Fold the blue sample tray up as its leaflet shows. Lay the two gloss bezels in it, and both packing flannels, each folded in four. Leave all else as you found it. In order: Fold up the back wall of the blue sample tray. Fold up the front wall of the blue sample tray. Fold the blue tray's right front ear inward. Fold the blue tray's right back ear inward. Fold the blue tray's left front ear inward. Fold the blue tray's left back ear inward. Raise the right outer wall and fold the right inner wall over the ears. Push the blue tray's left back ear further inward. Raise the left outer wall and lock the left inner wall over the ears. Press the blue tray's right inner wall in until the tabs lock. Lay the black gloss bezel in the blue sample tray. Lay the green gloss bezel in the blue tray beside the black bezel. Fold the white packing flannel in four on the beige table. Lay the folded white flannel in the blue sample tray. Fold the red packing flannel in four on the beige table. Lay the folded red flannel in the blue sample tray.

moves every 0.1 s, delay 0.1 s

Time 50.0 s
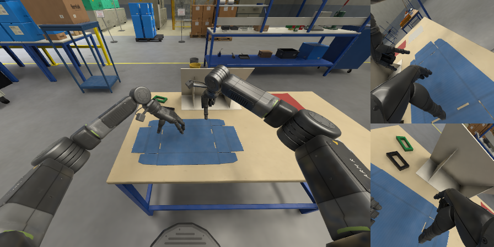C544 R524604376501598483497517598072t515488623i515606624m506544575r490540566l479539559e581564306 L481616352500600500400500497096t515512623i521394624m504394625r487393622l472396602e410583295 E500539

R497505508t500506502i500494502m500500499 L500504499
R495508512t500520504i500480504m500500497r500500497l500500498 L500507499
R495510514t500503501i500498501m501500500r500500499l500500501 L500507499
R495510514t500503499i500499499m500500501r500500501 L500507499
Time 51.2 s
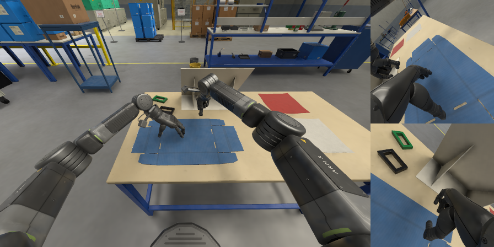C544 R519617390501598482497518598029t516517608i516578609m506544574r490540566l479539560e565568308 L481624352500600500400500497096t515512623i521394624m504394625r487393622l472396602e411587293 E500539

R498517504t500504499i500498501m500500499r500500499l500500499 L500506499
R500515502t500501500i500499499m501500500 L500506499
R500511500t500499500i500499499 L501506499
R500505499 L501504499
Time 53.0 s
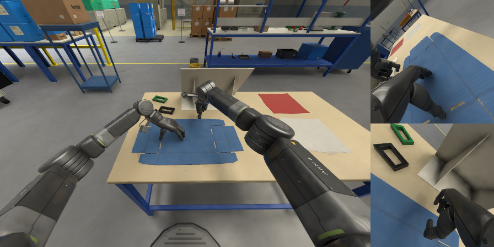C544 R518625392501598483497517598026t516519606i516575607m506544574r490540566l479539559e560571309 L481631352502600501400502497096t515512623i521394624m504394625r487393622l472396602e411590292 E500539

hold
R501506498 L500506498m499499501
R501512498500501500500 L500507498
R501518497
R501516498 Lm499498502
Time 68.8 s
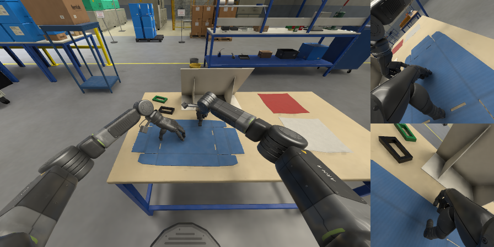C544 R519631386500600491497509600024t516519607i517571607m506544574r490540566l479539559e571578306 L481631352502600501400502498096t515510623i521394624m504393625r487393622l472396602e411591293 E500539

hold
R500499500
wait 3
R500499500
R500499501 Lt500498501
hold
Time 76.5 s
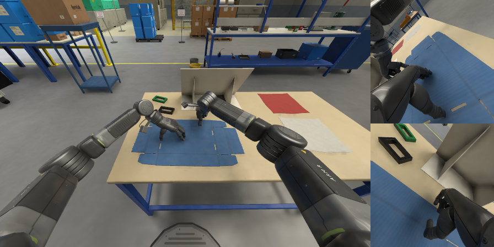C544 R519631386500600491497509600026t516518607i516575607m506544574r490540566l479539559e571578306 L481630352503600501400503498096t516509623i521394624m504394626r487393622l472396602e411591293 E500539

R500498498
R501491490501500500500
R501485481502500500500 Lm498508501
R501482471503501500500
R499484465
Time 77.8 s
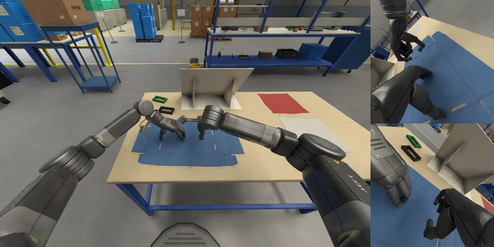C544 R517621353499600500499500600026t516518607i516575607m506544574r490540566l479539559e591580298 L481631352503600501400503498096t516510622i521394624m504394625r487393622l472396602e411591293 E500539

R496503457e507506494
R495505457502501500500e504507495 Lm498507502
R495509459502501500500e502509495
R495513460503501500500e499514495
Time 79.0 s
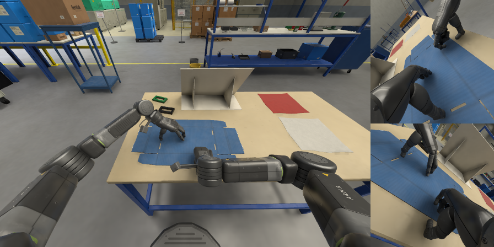C544 R513634320500600509500491600026t516518607i516575607m506544574r490540566l479539559e593592292 L481631352502600501400502498096t515510622i521394624m504394625r487393622l472396602e411591293 E500539

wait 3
R500501500
R500503500
R500504500
R500503501
hold
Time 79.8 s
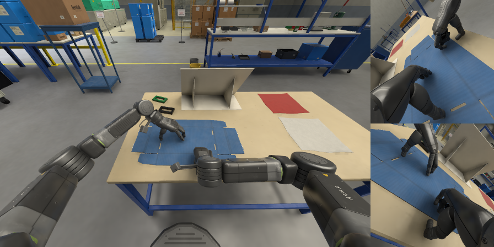C544 R513635320499600508500492600026t516519606i516575607m506544574r490540566l479539559e593593292 L481631352502600501400502498096t515510622i521394624m504394625r487393622l472396602e411591293 E500539

R500502501
R500501501t501500500
Lm499508502
Lt501498500
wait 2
Lt501499501
hold
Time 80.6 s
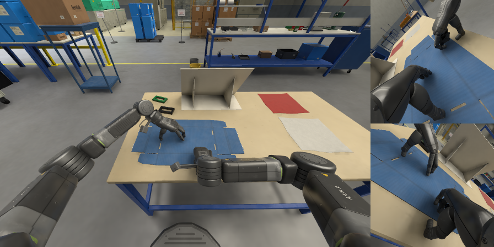C544 R513635320499600508500492600025t516519606i516575607m506544574r490540566l479539559e593593292 L481631352502600501400502498096t515509622i521394624m504393625r487393622l472396602e411591293 E500539

hold
L497508500m499507502
R500501500t501499501
hold
R500501501 Lt501499500
R500501502
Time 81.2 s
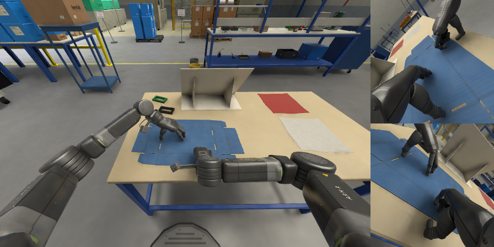C544 R513635320499600508500492600026t516519606i516575607m506544574r490540566l479539559e593593292 L481630352502600501400502498096t516509623i521394624m504394625r487393622l472396602e411591293 E500539

R500501504
R500501505
R501501504
R501501504
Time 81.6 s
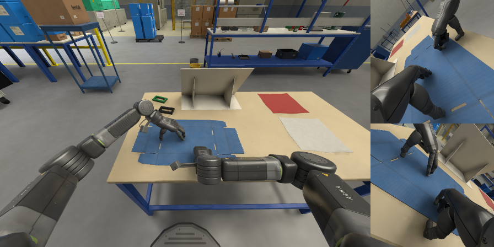C544 R513635321499600508500492600026t517518607i516575607m506544574r490540566l479539559e593593292 L481630352502600501400502498096t516509623i521394624m504394625r487393622l472396602e411591293 E500539

R501501503
R500501504
R500501503t500501500
R500501503
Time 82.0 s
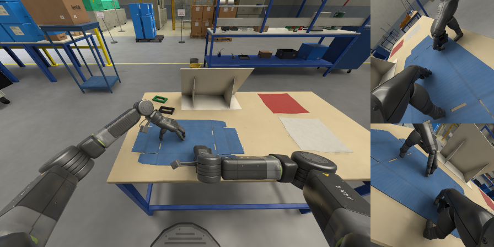C544 R513635322500600508500492600026t517518607i516575607m506544574r490540566l479539559e593592292 L481630352502600501400502498096t516509623i521394624m504394625r487393622l472396602e411591293 E500539

R500501504t500501500 Lm499507502
R501501505
R501501505
R501501505t500502500
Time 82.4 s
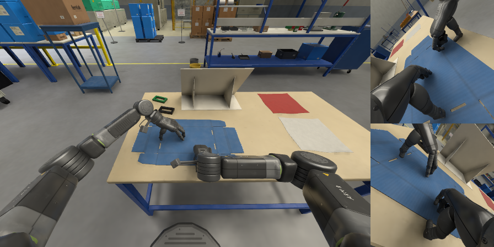C544 R513635323499600508500492600027t517517607i516575607m506544574r490540566l479539559e593592293 L481630353503600501400503497096t516509623i521394624m503394626r487393622l472396602e411591293 E500539

R500500500500500500500 Lm500506501
Rt499502499
Rt499502499 Lm501505501
hold
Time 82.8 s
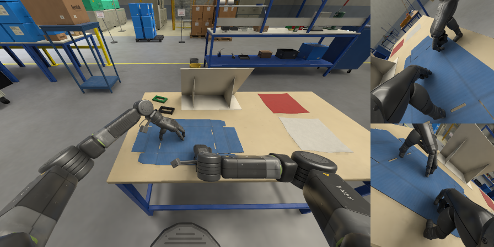C544 R513635323499600508500492600026t516518607i516575607m506544574r490540566l479539559e593592292 L481630353502600501400503497096t516510623i521394624m503394625r487393622l472396602e411591293 E500539

hold
Lm501505501
hold
Lm502505502
hold
hold
Lt500499500m502505502
hold
Lt499499500m501504501
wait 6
Lt499499500m502505501
hold
Lm502504502
hold
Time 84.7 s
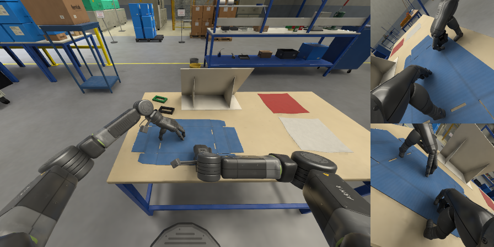C544 R513635323499600508500492600026t516518606i516575607m506544574r490540566l479539559e593592292 L481631353502600501400502497096t516509622i521394624m504394625r487393622l472396602e411591293 E500539

Lt498499500
hold
hold
hold
hold
hold
hold
hold
Lt498499500
hold
Lm502505501
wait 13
Lm501505502
hold
Lt497499500
Rt500501499
Lt498499500
hold
Rt501501499
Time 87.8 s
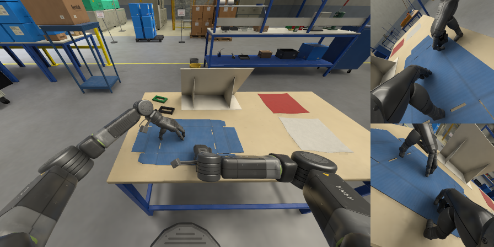C544 R513635323500600508500492600025t517519606i516575607m506544574r490540566l479539559e593592292 L481630353502600501400502496096t515509622i521394624m504394625r487393622l472396602e411591293 E500539

Lm502505501
Rt502501500
Lt499499500
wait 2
Lt500499501
L499509498
Rt500501499 L498511498m502504502
L498514497
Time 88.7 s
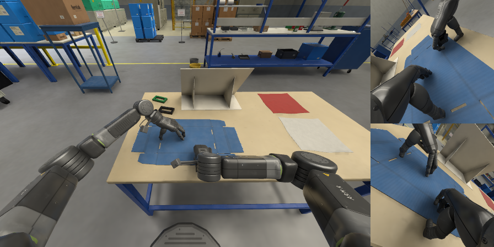C544 R513635323499600508500492600026t518519606i516575607m506544574r490540566l479539559e593592292 L481631353502600502400502496096t515510623i521394624m504394625r487393622l472396602e411591293 E500539

L498515497
Rt501500500
L497516497
Lm501502501
hold
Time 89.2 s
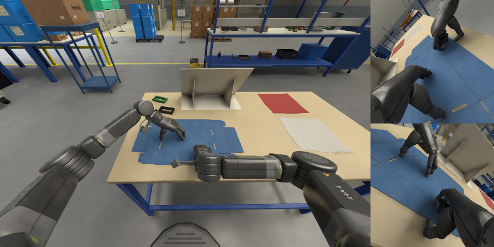C544 R513635323499600508500492600025t518519606i516575607m506544574r490540566l479539559e593592293 L481631353502600502400502496096t515510623i521394624m504395625r487393622l472396602e411591293 E500539

Rt499500500
L497516497
hold
Rt499500500 Lm500502502
Rt499500500 L497517497t500498500m500501502
hold
R500503501
R500505501
R500506501
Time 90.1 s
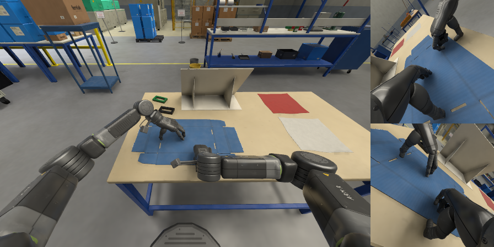C544 R513635323499600508500492600025t517519606i516575607m506544574r490540566l479539559e593592293 L481631353502600502400502497096t515509622i521394624m504394625r487393622l472396602e411591293 E500539

hold
R501506503t500499501 L498517498m501501502
R501505504
R501505505
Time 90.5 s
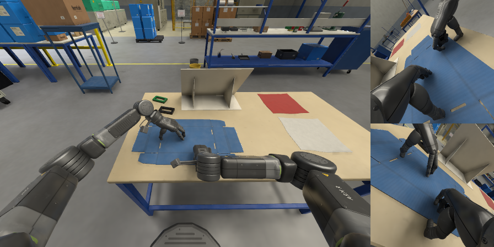C544 R513635323499600508500492600025t516519606i516575607m506544574r490540566l479539559e593593293 L481631354502600502400502497096t515509622i521394624m504394625r487393622l472396602e411591294 E500539

R501505505 Lt501499500
R502504506
R502504506
R502504507t501500500 Lt502499501
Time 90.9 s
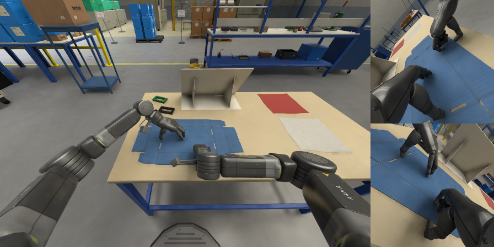C544 R513635324499600507500493600026t516518607i516575607m506544574r490540566l479539559e593592293 L481631354503600502400503497096t515509622i521394624m504394625r487393622l472396602e411591294 E500539

R501505507t501501500
R500501502500500500500
hold
Rt501502500 Lm501500501
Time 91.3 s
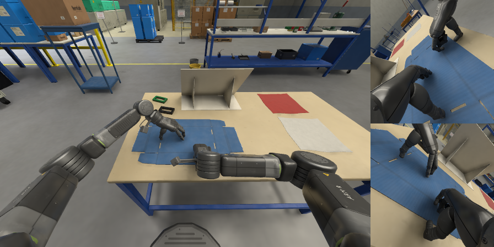C544 R513635324499600507500493600027t516517607i516575607m506544574r490540566l479539559e593592293 L481631354503600502400503497096t515509623i521394624m504394626r487393622l472396602e411591294 E500539

Rt501502500
Lm501499501
Rt501503499
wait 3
Lm500499501
Rt501503499 Lm500498501
hold
hold
Lt502499500
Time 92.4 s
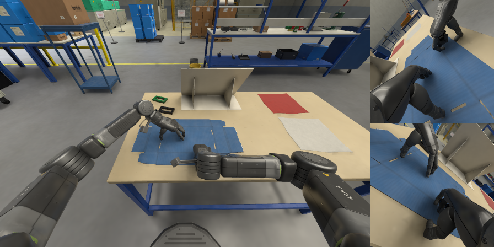C544 R513635324499600507499493600026t516518607i516575607m506544574r490540566l479539559e593592293 L481631354502600502400502497096t515509623i521394624m504394625r487393622l472396602e411591293 E500539

hold
hold
hold
hold
Lm500498501
hold
hold
Rt501503499
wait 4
Lm501497500
Lt503499500
hold
hold
Lm500498501
R500500505
R500500506
hold
R500499506
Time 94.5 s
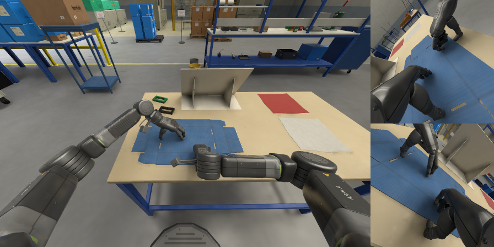C544 R513635324499600507499493600026t516518607i516575607m506544574r490540566l479539559e593592293 L481631354502600502400502497096t515509622i521394624m504393625r487393622l472396602e411591294 E500539

R500498506 Lm500498502
R500497506
R500496506
R500496506 Lt503500500m501498501
R500496506
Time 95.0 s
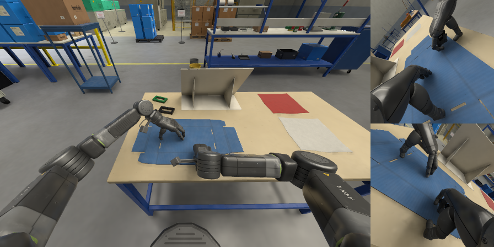C544 R513634324499600507499493600027t516518607i516575607m506544574r490540566l479539559e593592293 L481631354503600502400503497096t515509622i521394624m504393626r487393622l472396602e411591293 E500539

Rt501504497
hold
R500498505t501505497 Lm501498501
hold
